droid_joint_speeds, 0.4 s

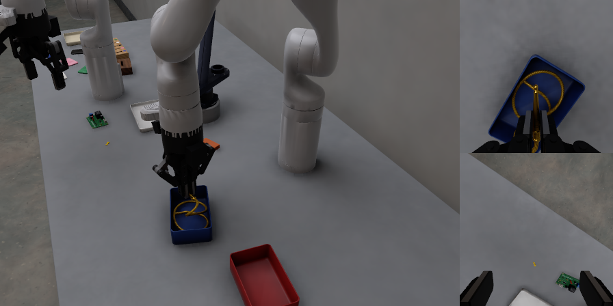R joints 31 13 -2 105 0 61 147, 374 -129 1036, 0 0 -100, 0 -100 0, 85. L joints -9 28 -37 127 29 34 60, 358 227 891, -1 0 -100, -95 32 1, 7. Camera 845 650 1430, -68 -45 -59, -55 84 -1

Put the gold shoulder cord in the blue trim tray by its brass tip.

[0.00, 0.00, 0.00, 0.00, 0.00, 0.00, 0.00, 0.00, 0.18, 0.28, 0.28, 0.04, 0.41, -0.30, -0.05, 0.99]
